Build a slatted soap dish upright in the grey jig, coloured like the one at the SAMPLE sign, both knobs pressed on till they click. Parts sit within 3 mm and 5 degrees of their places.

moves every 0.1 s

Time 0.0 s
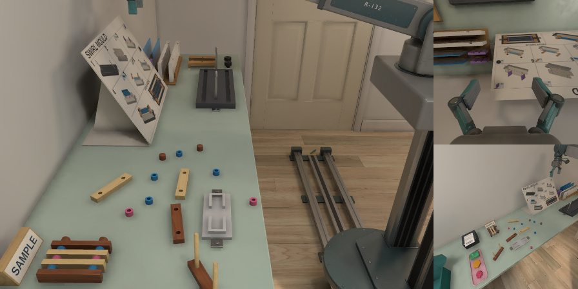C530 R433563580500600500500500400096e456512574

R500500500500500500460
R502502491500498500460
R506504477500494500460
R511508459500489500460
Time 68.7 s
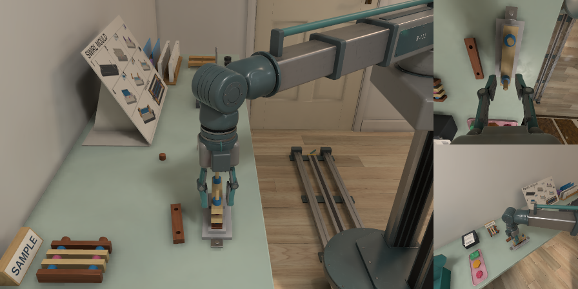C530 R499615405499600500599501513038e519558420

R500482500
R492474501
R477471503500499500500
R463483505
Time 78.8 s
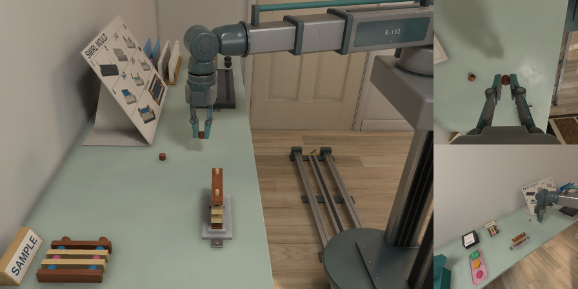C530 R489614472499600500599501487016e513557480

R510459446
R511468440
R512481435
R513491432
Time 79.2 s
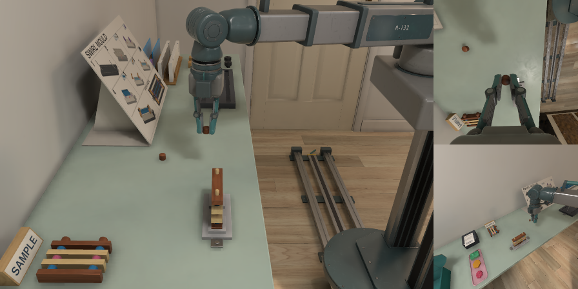C530 R493602453499600500599501487016e516547463

R513497430
R512499432
R511500441
R509500454
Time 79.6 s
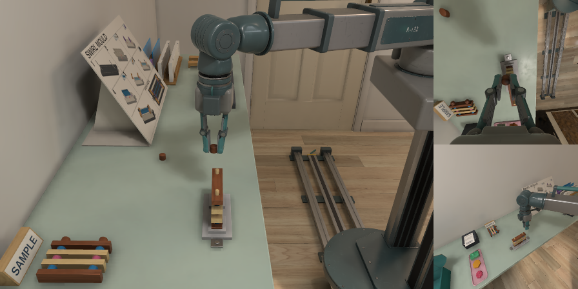C530 R498601430499600500599501487016e519546443

R505500473
R502500488
hold
R500500499
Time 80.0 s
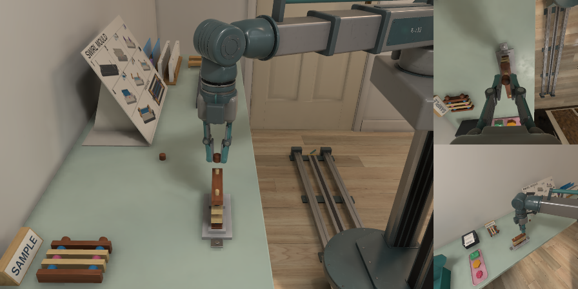C530 R499601423500600500599500487016e520546437

hold
hold
R500507500
R500513500
R500516500
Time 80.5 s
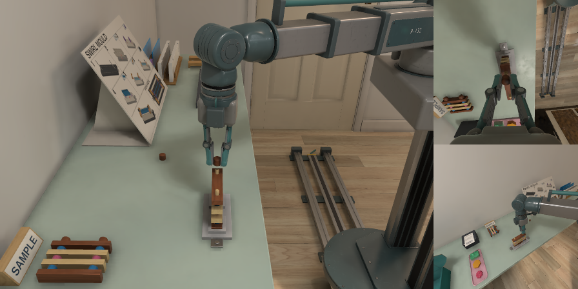C530 R499604423500600500599500487016e520548437

R500514500
R500512500
R500510500
hold
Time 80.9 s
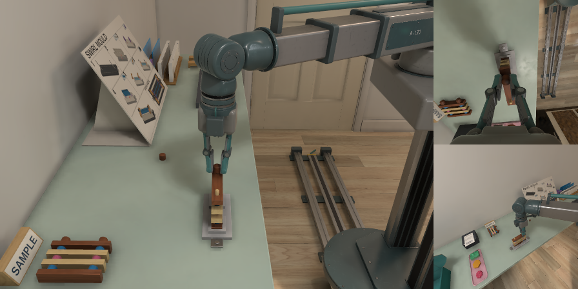C530 R499608423500600500599500487016e520552437

hold
hold
R500501500500500500512
hold
hold
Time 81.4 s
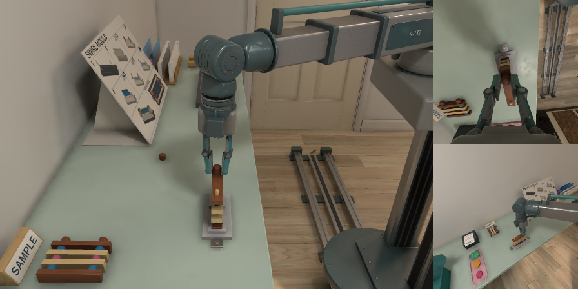C530 R499608423500600500599500487026e520552437

hold
R500499500
R500492500
R501486500500500500472
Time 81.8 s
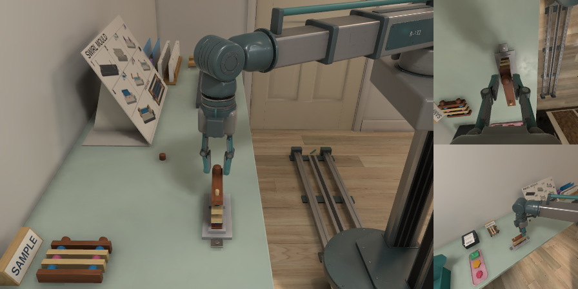C530 R499608423500600500599500487028e520552437

R501487500
R500492500
hold
hold
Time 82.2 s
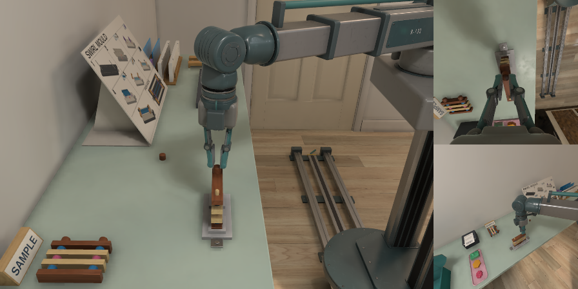C530 R499604423499600500599501487007e520549437

hold
R500501500
R500506500
R500511500
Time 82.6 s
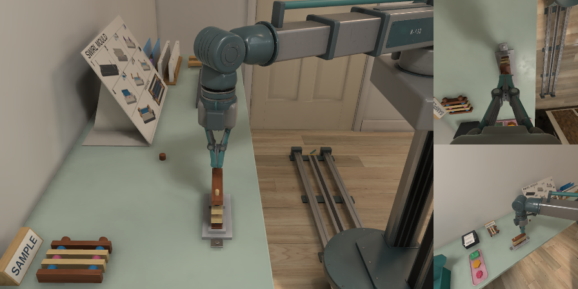C530 R499605423500600500599500487000e520549437

R500514500
R500516500
R499516500
R499514499
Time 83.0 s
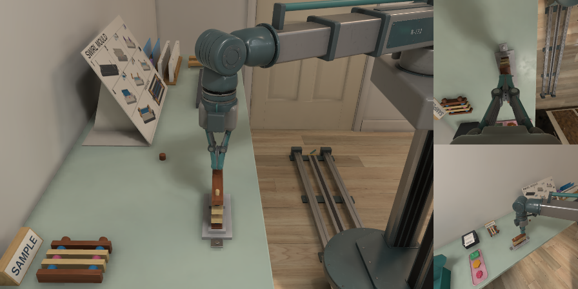C530 R499606423499600499599501487000e520550437

R499506499
R500498499501500499524
R500496499
hold
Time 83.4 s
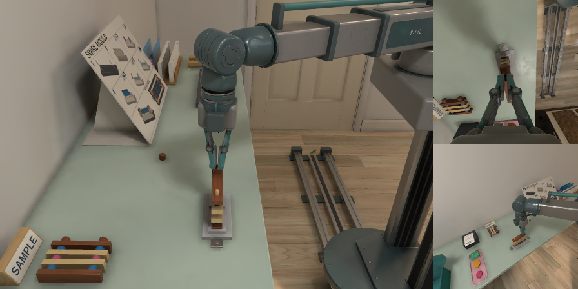C530 R499605423500600500599500487012e520549437

hold
hold
hold
hold
R500505500
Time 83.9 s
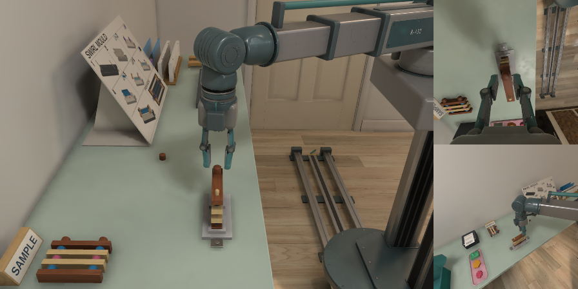C530 R499605423500600500599500487030e520549437

R500509500
R500511500
R500509500
hold
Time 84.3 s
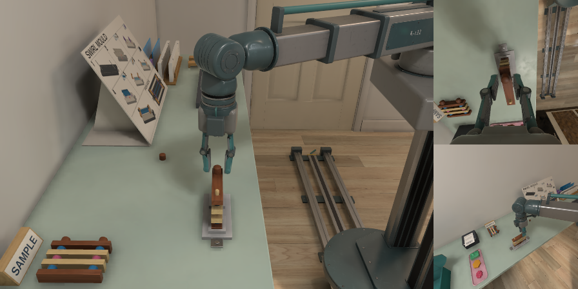C530 R499608423500600500599500487030e520552437

hold
hold
R500501500500500500470
hold
hold
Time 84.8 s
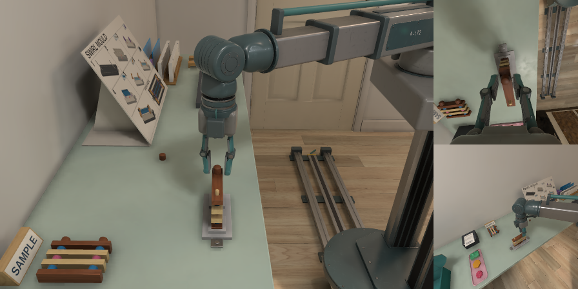C530 R499608423500600500599500487029e520552437

hold
hold
hold
hold
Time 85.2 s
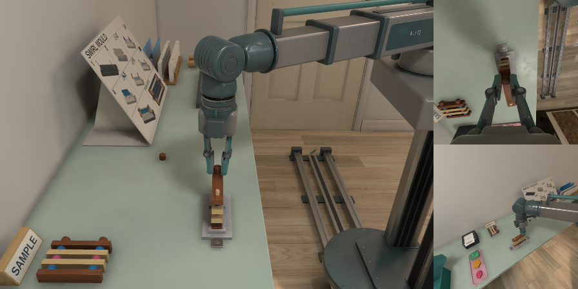C530 R499608423500600500599500487016e520552437

hold
R500499500
R500496500
R500495500
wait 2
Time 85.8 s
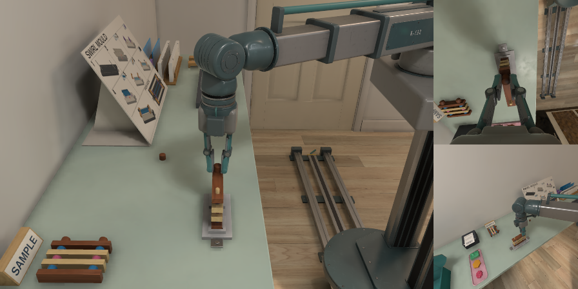C530 R499607423500600500599500487016e520551437

hold
R500502500
R500504500499500500521
R500504500
hold
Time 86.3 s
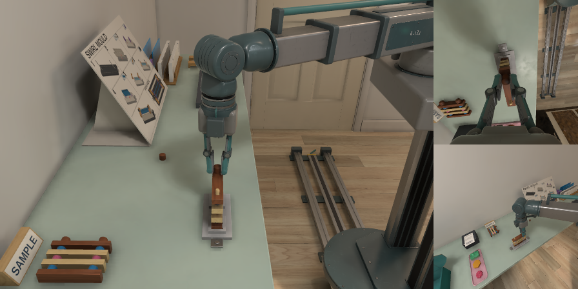C530 R499608423500600500599500487017e520552437

R500501500500500500500
hold
hold
R500498501
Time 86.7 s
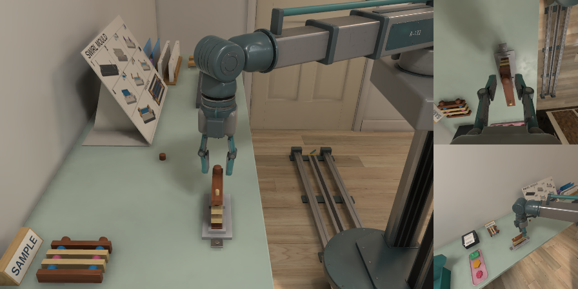C530 R499608423500600500599500487037e520552437

R498488503
R494478508
R483479522
R472486539
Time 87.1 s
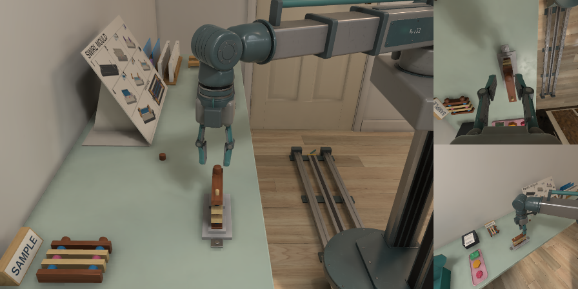C530 R497603425500600500599500487037e518548439

R463495551
R459499556
R459504556
R460511555
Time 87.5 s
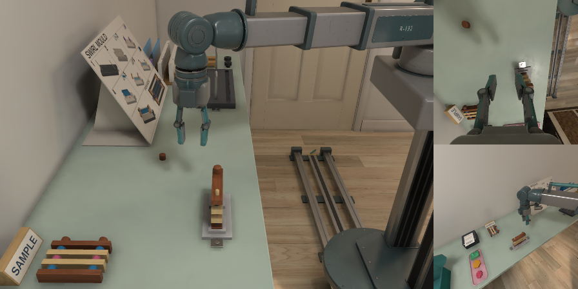C530 R484602443500600500599500487037e506547455

R462522552
R465533548
R468542544
R470545541
